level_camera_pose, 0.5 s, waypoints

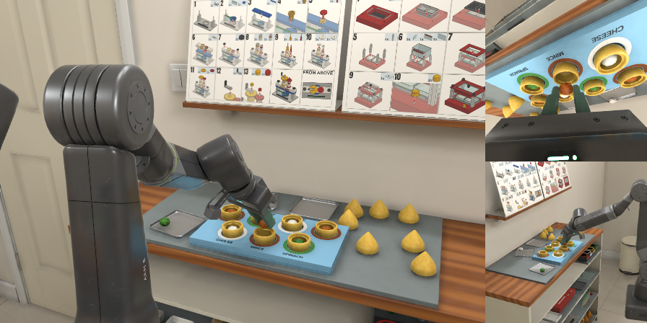R 32 481 888, 38 85 38, -71 0 71, 25. Base. Camera 1385, -1 35 94, 100 4 0
R508620472538585538429500571025 B500500500

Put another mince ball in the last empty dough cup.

R508620471537585538429500570023
